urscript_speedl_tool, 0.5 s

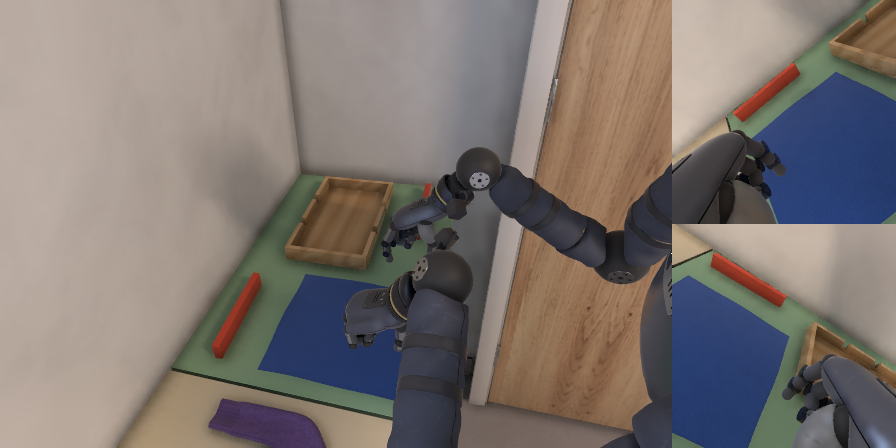R 101 603 693, -4 99 -10, -94 0 34, 39, tips 15 9 125, 15 84 125, 6 44 74, -10 40 66, -21 39 59. L 25 604 508, 5 99 9, 91 0 -41, 39, tips 15 -10 125, 15 -84 125, 6 -44 75, -10 -40 66, -21 -39 60. Base. Camera 1444, -4 59 81, 100 6 0

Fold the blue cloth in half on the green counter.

speedl(in_tool([0.000, 0.001, 0.000, 0.00, 0.00, 0.00]), a=5) # right
rq_move(150) # right
set_thumb([0.000, 0.000, 0.000]) # right
set_index([0.000, 0.000, 0.000]) # right
set_middle([0.000, 0.000, 0.000]) # right
set_ring([0.000, 0.000, 0.000]) # right
set_little([0.000, 0.000, 0.000]) # right
speedl(in_tool([-0.001, 0.000, -0.001, 0.00, 0.00, 0.00]), a=5) # left
rq_move(152) # left
set_thumb([0.000, 0.000, 0.000]) # left
set_index([0.000, 0.000, 0.000]) # left
set_middle([0.000, 0.000, 0.000]) # left
set_ring([0.000, 0.000, 0.000]) # left
set_little([0.000, 0.000, 0.000]) # left
set_base([0.134, 0.006, 0.183])
